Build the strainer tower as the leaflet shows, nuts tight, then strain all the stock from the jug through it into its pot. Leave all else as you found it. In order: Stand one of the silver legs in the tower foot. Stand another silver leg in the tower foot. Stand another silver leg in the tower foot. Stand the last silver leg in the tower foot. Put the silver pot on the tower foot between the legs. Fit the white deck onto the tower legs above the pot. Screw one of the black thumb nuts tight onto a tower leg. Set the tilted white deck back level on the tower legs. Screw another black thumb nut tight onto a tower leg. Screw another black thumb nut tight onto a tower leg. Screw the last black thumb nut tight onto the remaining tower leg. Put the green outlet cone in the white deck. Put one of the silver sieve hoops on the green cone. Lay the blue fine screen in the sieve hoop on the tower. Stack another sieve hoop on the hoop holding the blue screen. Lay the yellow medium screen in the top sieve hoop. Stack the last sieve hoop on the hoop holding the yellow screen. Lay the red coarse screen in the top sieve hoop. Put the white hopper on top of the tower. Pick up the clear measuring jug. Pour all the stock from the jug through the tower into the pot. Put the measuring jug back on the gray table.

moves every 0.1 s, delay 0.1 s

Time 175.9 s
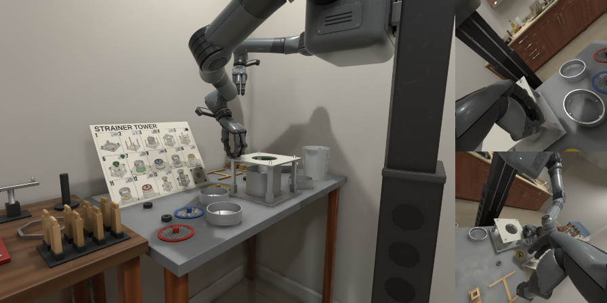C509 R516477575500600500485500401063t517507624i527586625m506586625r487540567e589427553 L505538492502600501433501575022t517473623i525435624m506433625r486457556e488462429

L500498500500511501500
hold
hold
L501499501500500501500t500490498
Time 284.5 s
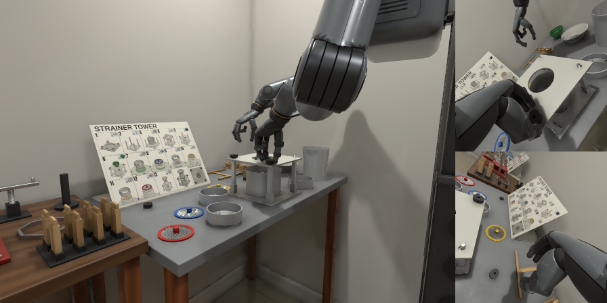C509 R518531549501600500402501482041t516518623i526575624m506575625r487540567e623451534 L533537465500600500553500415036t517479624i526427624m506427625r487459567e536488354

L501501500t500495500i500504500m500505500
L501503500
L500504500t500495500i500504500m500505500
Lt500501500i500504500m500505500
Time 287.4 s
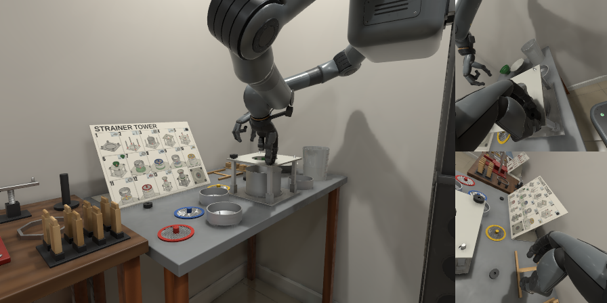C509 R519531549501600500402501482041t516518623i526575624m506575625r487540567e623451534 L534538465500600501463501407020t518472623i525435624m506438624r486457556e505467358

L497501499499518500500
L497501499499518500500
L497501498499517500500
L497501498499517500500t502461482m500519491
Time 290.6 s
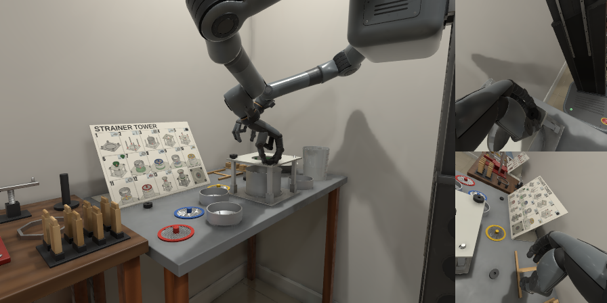C509 R519531549501600500402501482041t516518623i526575624m506575625r487540567e623451534 L534539465501600501405501470018t513471622i525434625m506439624r486457556e493454380

L499500499499510500500t507464484i498524491m500518491
L499500497499510500500t510468486
L498499496500510501500t516471487i498524492m500516492
L498500495500510501500i498525491m500515493
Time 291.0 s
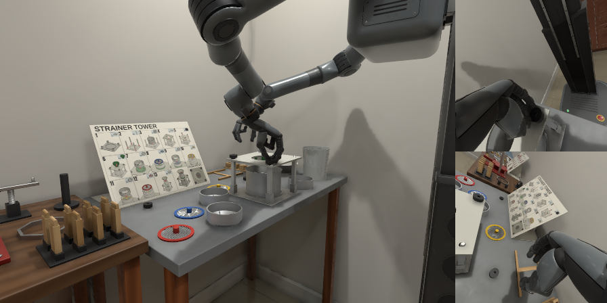C509 R519532549501600500402501482041t516518623i526575624m506575625r487540567e623451534 L535538467501600501401501484000t505456617i525436624m506446622r486457556e494455385

R498499497 L495501495499509500500t513481490
L495503495498509500500t512480490i498524491m500516492
L496503496499509500500t512479489i498525490m500517491
L496503496499510500500
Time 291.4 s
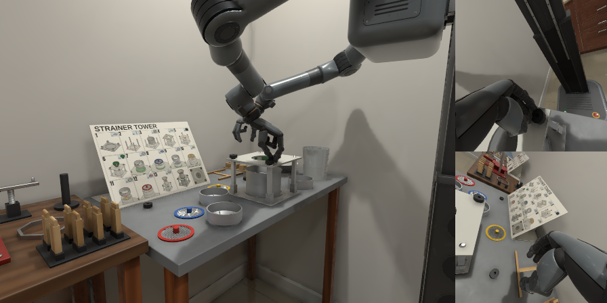C509 R519532549501600500402501482041t516518623i526575624m506575625r487540567e623451534 L536538467501600501400501499000t510451617i525439625m506446624r486457556e494455389

L495502496499510501500t511478488i498525489m500519489
R499500499 L495502497499509501500m500520488
R499500500 L494501499499509500500t510478488i498522490m500522488
L495501500500510500500
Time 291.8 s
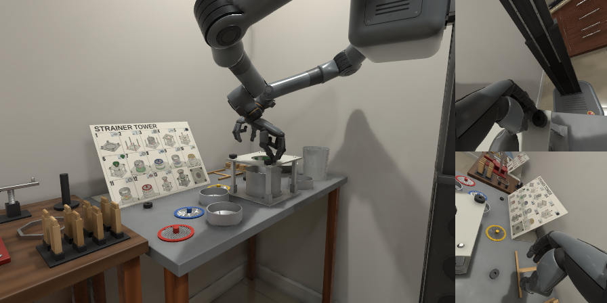C509 R519531549500600500402500482041t516518623i526575624m506575625r487540567e622451534 L536538466501600500401501511000t511449617i524445624m506444625r486457556e495455392

L495500501500510501500
L495500501500510501500t510477486i498519491m500523486
L495500501500508501500
L499500500500496500500
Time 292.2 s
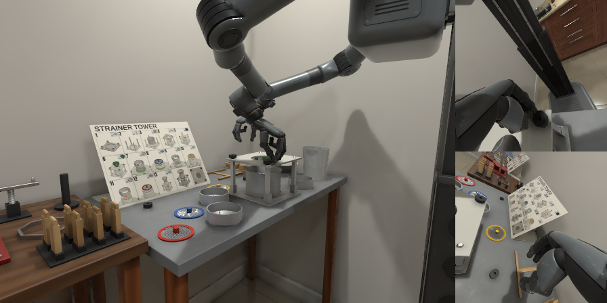C509 R519531549501600500402501482041t516518623i526575624m506575625r487540567e622451534 L537539466501600500404501526000t512450618i524447624m506445626r486457556e496455396

Lt509476486m500524486
hold
hold
Lt510476485
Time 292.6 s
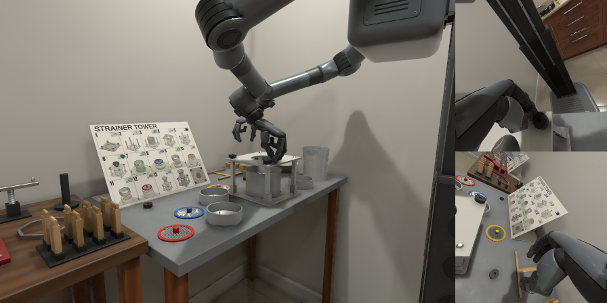C509 R518531549501600500402501482041t516518623i526575624m506575625r487540567e623451534 L537539466502600500402502521000t512450618i524450623m506445626r486457556e496456395

L497500501t509483489i499513494m500520489r500499498
L499500500t508489493i499509496m500516492
L500498500t507496497i500505498m500512495r500499498
L500496500t506503500i500501500m500507497r500499498
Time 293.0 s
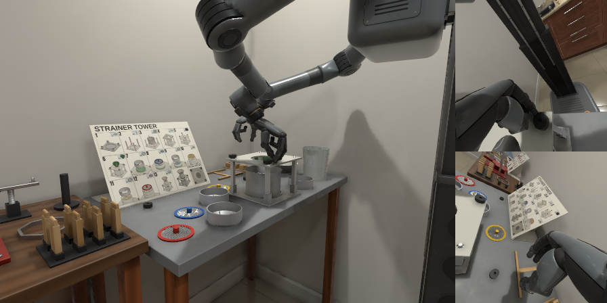C509 R519531549501600500402501482041t516518623i526575624m506575625r487540567e623451534 L538538466501600500402501521000t512451618i524451623m506446626r486457555e496456395

L500493500t505509503i500497502m500503500
L500489499t504509502r500500502
L501487499r500501504
L501487500m500501499r500501505
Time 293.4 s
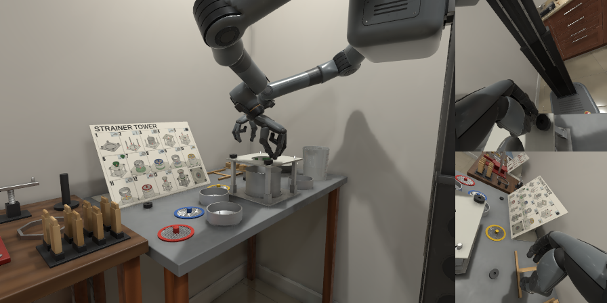C509 R518531549501600500402501482041t516518623i526575624m506575625r487540567e623451534 L537535466501600500402501521000t516460620i524447625m506448626r486457555e495454394

R499500499 L500489500t501496500i500503499m500503498r500502505
Lt501493499i500503498m500503497r500501504
Lt500505502i500501500m500498500r500502508
Lt500504502
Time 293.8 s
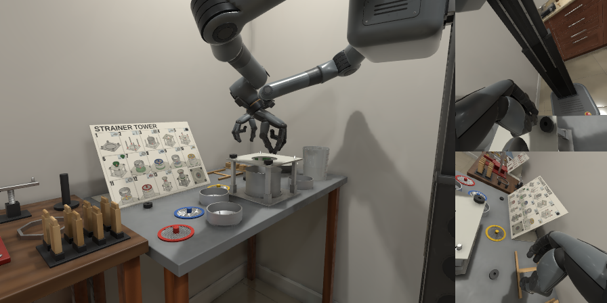C509 R518532549501600500402501482041t516518623i526575624m506575625r487540567e622451534 L537531466501600500402501521000t517460621i524448624m506450624r487459562e494453393

Lm500498501
L500500499500496500500t500507501i501490500m500489500
L500500499500488500500t500511501i502483501m500484500
L499500499500482500500t500516501i502481501m500480500
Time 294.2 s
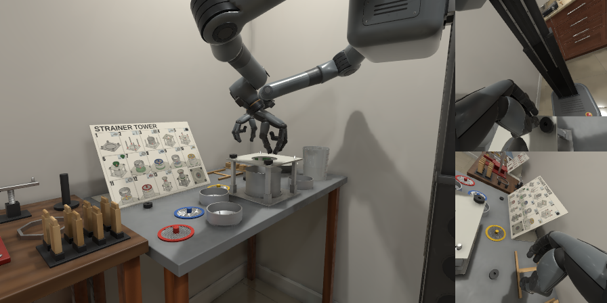C509 R518532549501600500402501482041t516518623i526575624m506575625r487540567e622451534 L537531466501600500401501516006t517466623i524444625m506443625r487460567e494453393

L498500499500481501500t500513500i501485500m500485500e496497483
L498500499500481501500t500508500
L499499500500481500500
L499500500500481500500
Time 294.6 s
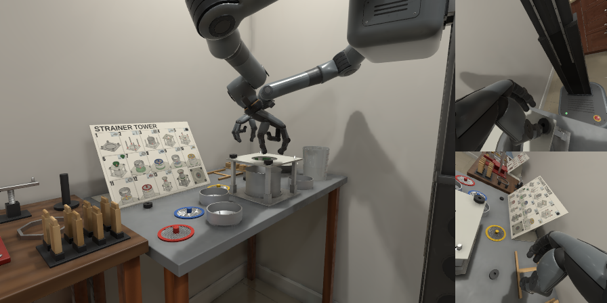C509 R518532549501600500402501482041t516518623i526575624m506575625r487540567e622452534 L537531465501600500401501487038t517480623i526426625m506425625r487460567e493452385

L499500499500481500500
L499500499500481500500
L499499500500481501500
L499500499500482501500
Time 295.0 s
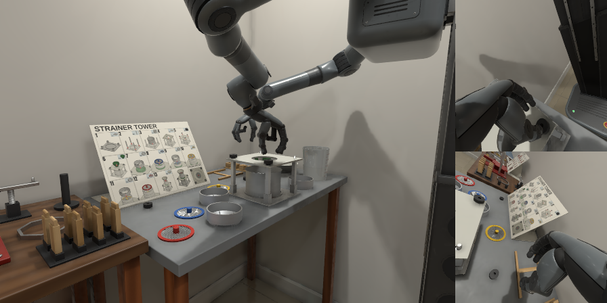C509 R518531549501600500402501482041t516518623i526575624m506575625r487540567e622452534 L536531465501600500410501456040t517481623i526426625m506425625r487460567e492452376

L498500499500482501500
L499500499500481501500
L499500500500481500500
L499500499500481500500
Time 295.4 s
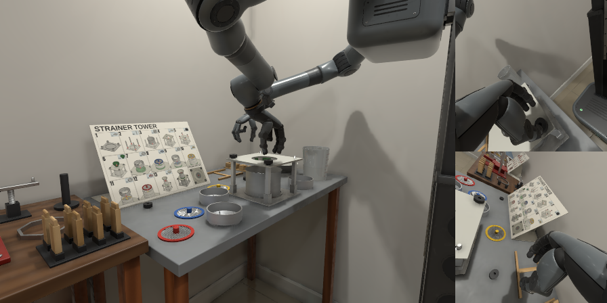C509 R518532549501600500402501482041t516518623i526575624m506575625r487540567e622452534 L535530465501600500424501435040t517481623i526426625m506425625r487460567e493452371

L498500500501481501500
L498500500500481501500
L499500499500481501500
L499500500500481501500
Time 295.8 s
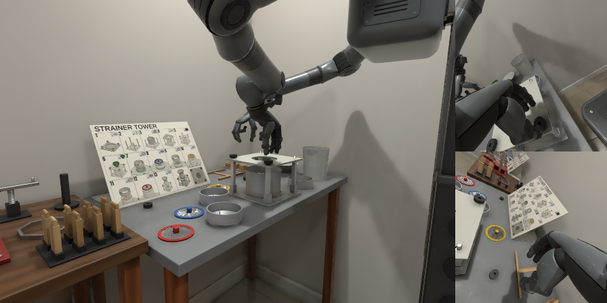C509 R518532549501600500402501482041t516518623i526575624m506575625r487540567e622452534 L534530465501600500445501416040t517481623i526426625m506425625r487460567e496456363

L500500500500482501500
L499500500500482501500
L499500500500481501500
L499500500500481500500
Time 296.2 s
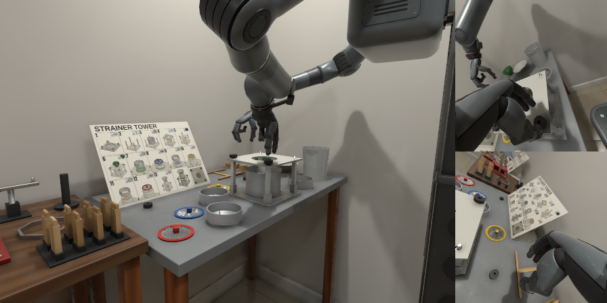C509 R518532549501600500402501482041t516518623i526575624m506575625r487540567e622452534 L534530465500600500471500404040t517481623i526426625m506425625r487460567e503463357

L500499500501481500500
L499500500500482501500
L499500500500482501500
L499500500500481501500
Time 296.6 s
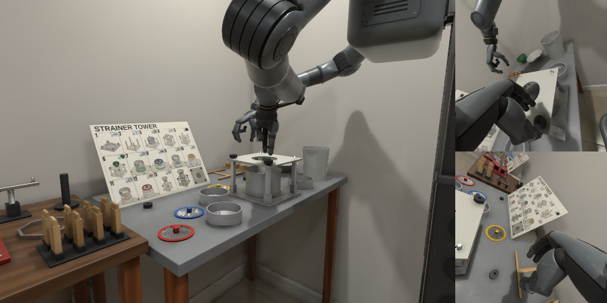C509 R518531549501600500402501482041t516518623i526575624m506575625r487540567e622452534 L533530465501600500500500400040t517481623i526426625m506425625r487460567e511471353

L500500500500481501500
L499499500500482501500
L499499500500482501500
L499499500500482501500
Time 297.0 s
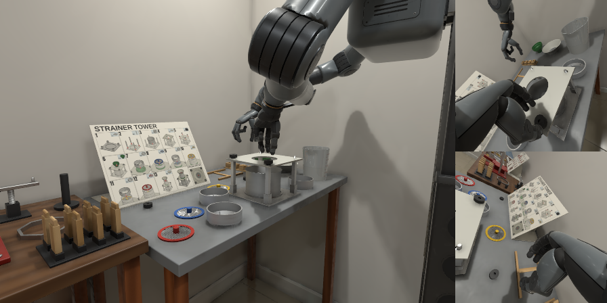C509 R518531549501600500402501482041t516518623i526575624m506575625r487540567e622452534 L532530464500600500532500405040t517481623i526426625m506425625r487460567e522480352

L499499500500481501500
L500500500500486501500
L500500500500493500500
L500500500
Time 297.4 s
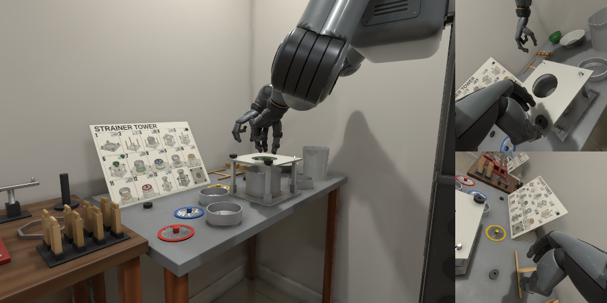C509 R518531549501600500402501482041t516518623i526575624m506575625r487540567e622452534 L532530464500600501550500413040t517481623i526426625m506425625r487460567e528485353

hold
hold
L501510500499501501500
L502519500
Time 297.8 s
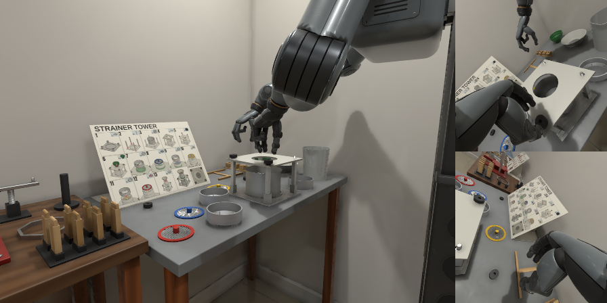C509 R518532549501600500402501482041t516518623i526575624m506575625r487540567e622452534 L532530464500600500550500414040t517481623i526426625m506425625r487460567e529485353

L501520500
L500516499
L500510499
hold
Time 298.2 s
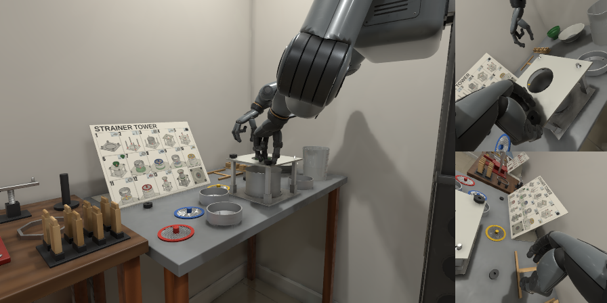C509 R518532549501600500402501482041t516518623i526575624m506575625r487540567e622452534 L532538464500600499550500413040t517481623i526426625m506425625r487460567e531486354

hold
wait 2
L500500500t500495501i499506500m500505500
L500499499
Lt500495500i499506500m500505500
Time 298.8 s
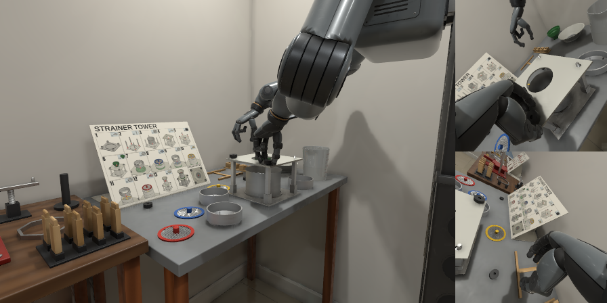C509 R518532549501600500402501482041t516518623i526575624m506575625r487540567e622452534 L532538464500600500550500413038t517480623i526427625m506426625r487460567e531486353

Lt500495500i499507500m500506500
Lt500495500i499507500m500505500
Lt499500500i499507500m500506500
Li500502499m500506499
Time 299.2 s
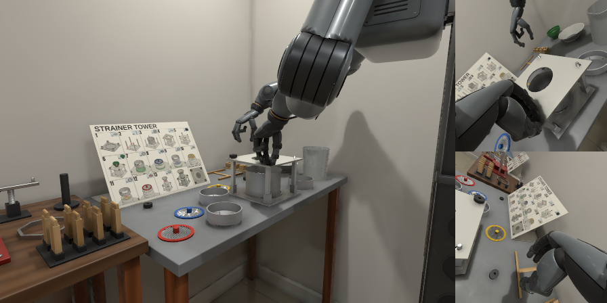C509 R518531549501600500402501482041t516518623i526575624m506575625r487540567e622452534 L532538464500600499550500413025t517476624i525435625m506433625r487460567e531486353

Lt500497499i500504499m500501499
Lt502480495i499511497m500507497r500500499
Lt503466489i499518494m500513494r500500497
Lt503467488
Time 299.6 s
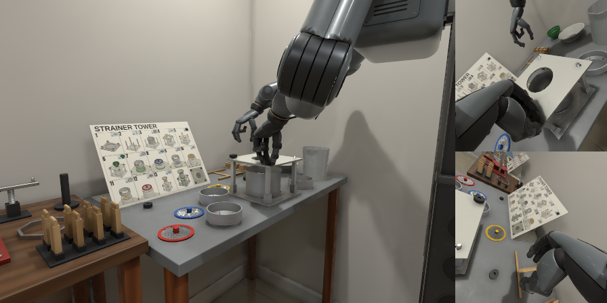C509 R518532549501600500402501482041t516518623i526575624m506575625r487540567e622452534 L532538464500600499550500413023t517476624i525437625m506436624r487460567e531486353

Lm500513494r500500497
Lr500500497
Lr500500497
Lr500500497
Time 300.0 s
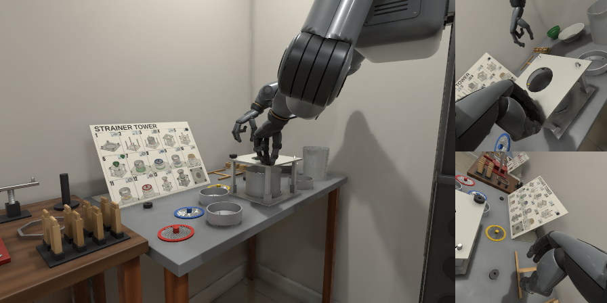C509 R518531549501600500402501482041t516518623i526575624m506575625r487540567e622452534 L532538464500600500550500413021t516474624i525437625m506436624r487460563e531486353

hold
Lr500499497
L499500500500503499500
L499500500500510499500
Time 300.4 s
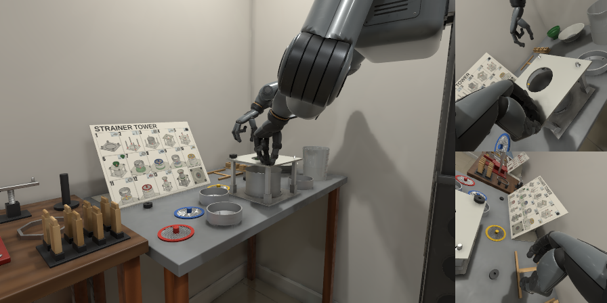C509 R518531549501600500402501482041t516518623i526575624m506575625r487540567e622452534 L532538464500600500549500413021t516473624i525437625m506436624r487459559e531486353

L499500500500516500500t504467487i498518493m500514494r500499498
L499500500500518500500t504463485i498521492m500516493
L499500500500518499500t503460482i498523491m500517492r500499499
L500500500500517499500t502458481i498524490m500517492r500499500
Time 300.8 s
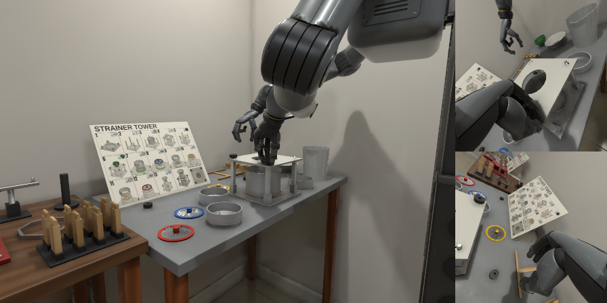C509 R518531549501600500402501482041t516518623i526575624m506575625r487540567e622452534 L532538464500600500529500404020t520473624i525437625m506438624r487458557e525482352

L500500500500515499500t500458480m500516492r500499500
R501500501 L500501500500511500500
R500500500 L500500500500495500500
hold
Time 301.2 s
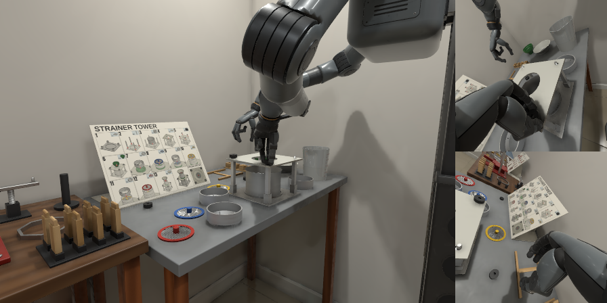C509 R518531549501600500402501482041t516518623i526575624m506575625r487540567e622452534 L532538464500600500513500401019t521473624i525437625m506438624r486457557e518477352

Lt499459480
hold
hold
Rt500498500i500503500m500503500 Lt499478493i499513496m500509497
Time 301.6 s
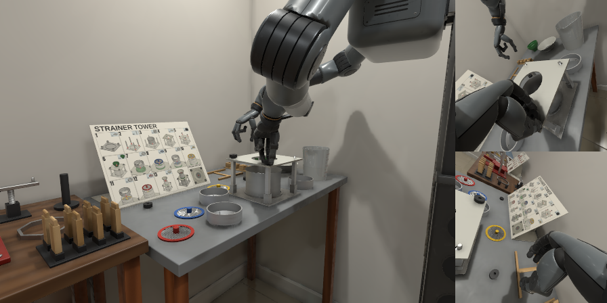C509 R518531549501600500402501482041t516518623i526575624m506575625r487540567e622452534 L532538464500600500520500402020t519473624i525437625m506438624r486457557e521479352

Lt501500500i500501500m500501500
Lt500501500i500499500m500499500
Lt500501500i500498500m500498500
Lt499501500i500498500m500498500
Lt499501500i500497500m500497500
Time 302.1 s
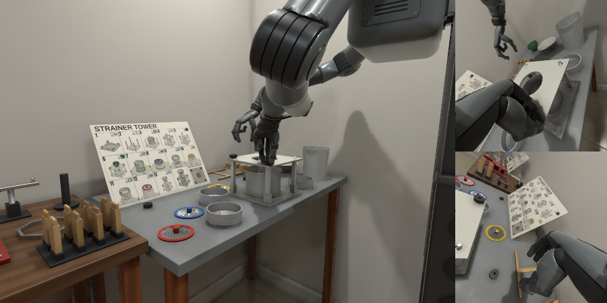C509 R518532549501600500402501482045t516516623i526578624m506578625r487540567e622452534 L532538464500600500520500402025t521476624i525435626m506436624r486457557e521479352

Lt498506499i501490499m500491500r500501504
Lt497507499i501489498m500490500r500501505
Lt497503500i501493499m500494500r500501505
Li500499500r500501505
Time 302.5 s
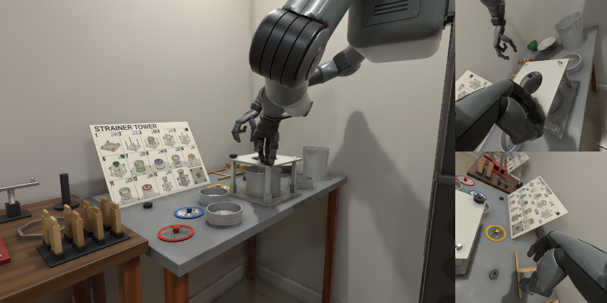C509 R518532549501600500402501482045t516516623i526578624m506578625r487540567e622452534 L532538464500600500520500402040t518482623i526425624m506427624r487458561e520479352

L500494500r500501505
L501484500t500499500i500502500r500501504
L500479500
L499479500
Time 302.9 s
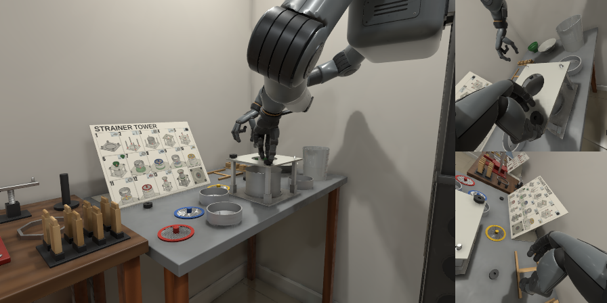C509 R518532549501600500402501482045t516516623i526578624m506578625r487540567e622452534 L532534464500600500520500402039t517481624i526426625m506426624r487460566e520478352

R500506498 L493485498500498500500
R500517494 L484493495500496500500
R500529490 L475500490500494500500
R499539487 L466504487500492500500
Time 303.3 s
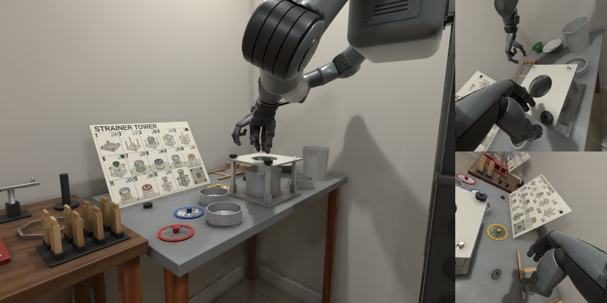C509 R518537547501600500402501482045t516516623i526578624m506578625r487540567e622453534 L527528463500600500524500403038t517481624i526426624m506426624r487460566e518476350

R499546486 L459507485500491500500
R499546486 L457509483500490501500e495486486
R500539489500499501500 L456509482500490501500e496487487
R500529492 L455509481500490500500
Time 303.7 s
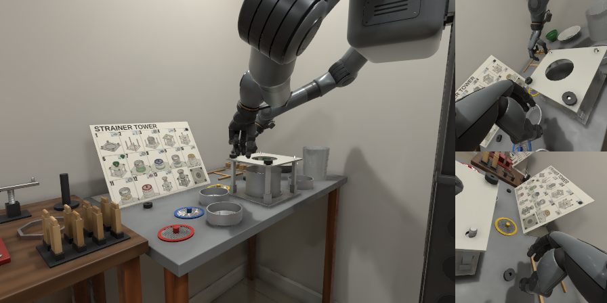C509 R518556541501600500402501482045t516516623i526578624m506578625r487540567e617463528 L509532456500600500537500407038t517481624i526426624m506426624r487460566e516471344

R500516496 L458508481500490500500
R500507498 L462507482500491501500
L468506485500492501500
L475504489500494500500
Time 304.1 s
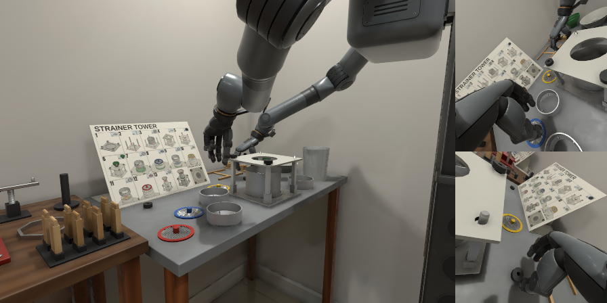C509 R517562539500600500402500481045t516516623i526578624m506578625r487540567e614467524 L491535448500600500550500413038t517481624i526426624m506426624r487460566e516467339

R501499500 L485502493500496500500
hold
hold
R500500500
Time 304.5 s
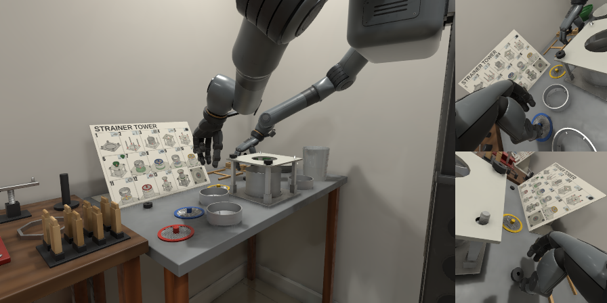C509 R518562539500600500402500481045t516516623i526578624m506578625r487540567e614467525 L486536445500600500554500416038t517481624i526426624m506426624r487460566e516465338

L500500500
hold
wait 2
R500509499
R500519498
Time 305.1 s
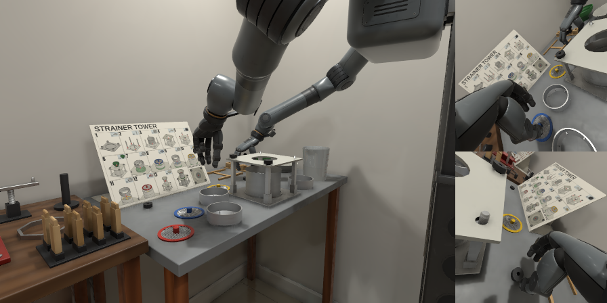C509 R517562540500600500402500481045t516516623i526578624m506578625r487540567e614467524 L486536445500600500554500416038t517481624i526426624m506426624r487460566e516466338

R500522499
R500519500
R500511500
hold
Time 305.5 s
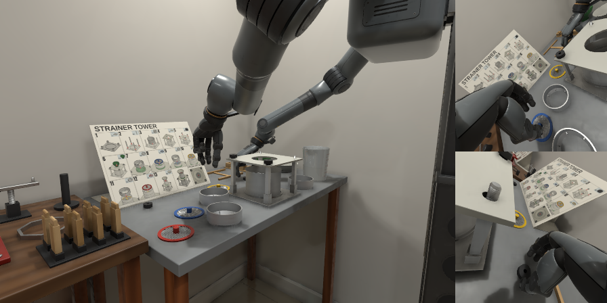C509 R517570539500600500402500481045t516516623i526578624m506578625r487540567e609471520 L486536445500600500554500416038t517481624i526426624m506426624r487460566e516466338

hold
R501500500
hold
R500502500
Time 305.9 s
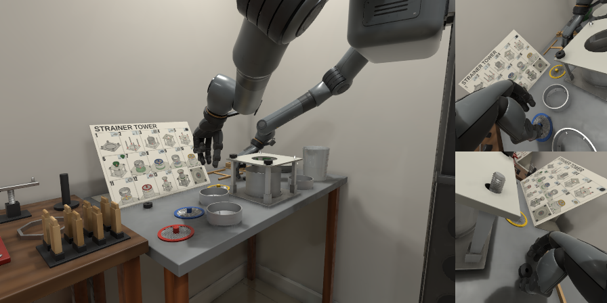C509 R517571539500600500402500481045t516516623i526578624m506578625r487540567e608471519 L486536445500600500554500416038t517481624i526426624m506426624r487460566e516466338

R500504500
R500505500
R500505500
R500505499
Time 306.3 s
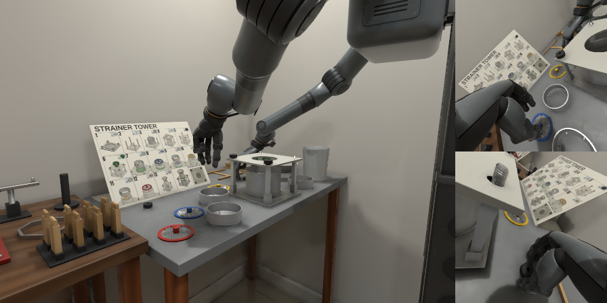C509 R517573539500600500402500481045t516516623i526578624m506578625r487540567e607472518 L486536445500600500554500416038t517481624i526426624m506426624r487460566e516466338

R500505500
R501505500
R501500500
hold
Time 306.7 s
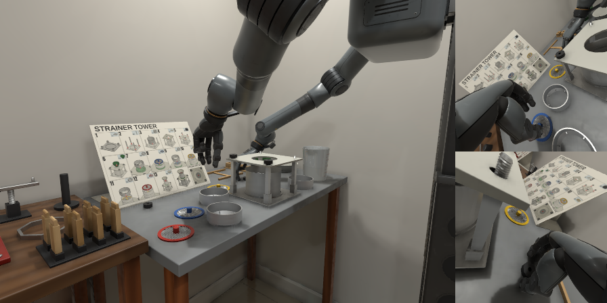C509 R517574539499600500402499481045t516516623i526577624m506577624r487540567e605473517 L486536445500600500554500416038t517481624i526426624m506426624r487460566e516465338

hold
R500500501
hold
hold
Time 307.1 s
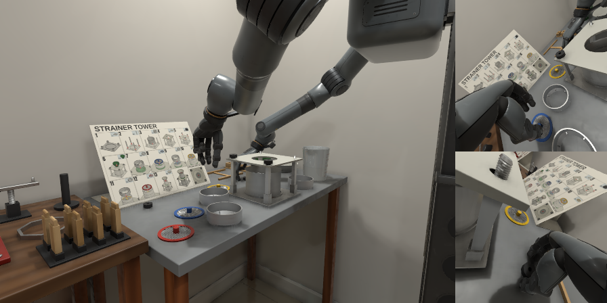C509 R517574539500600500402500481045t516516623i526578624m506578625r487540567e606472517 L486536445500600500554500416038t517481624i526426624m506426624r487460566e516466338

R500499500
R500498500
hold
hold
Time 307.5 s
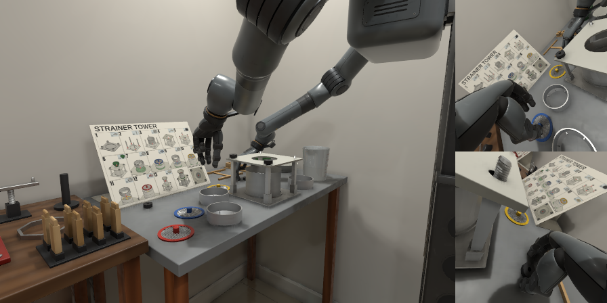C509 R517573539500600500402500481045t516516623i526578624m506578625r487540567e606472518 L486536445500600500554500416038t517481624i526426624m506426624r487460566e516466338

hold
Rt500506500i500495500m500494500
Rt500512500i499489500m500489500
Rt500512500i499488500m500488500
Rt501501500i500499500m500499500
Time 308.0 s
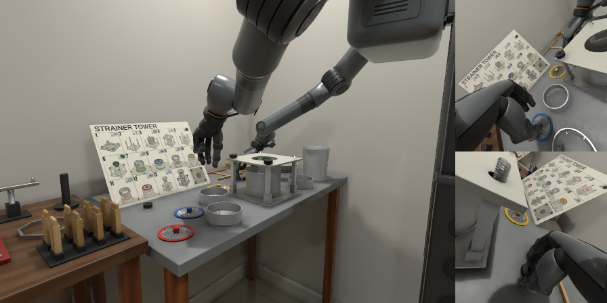C509 R517573539500600500402500481035t516521623i526573625m506573625r487540567e606472518 L486536445500600500554500416038t517481624i526426624m506426624r487460566e516466338

Rt501504499i500498499m500498499r500500499
Rt501509498i500497499m500496498r500500497
Rt501513497i499493499m500493498
Rr500500497
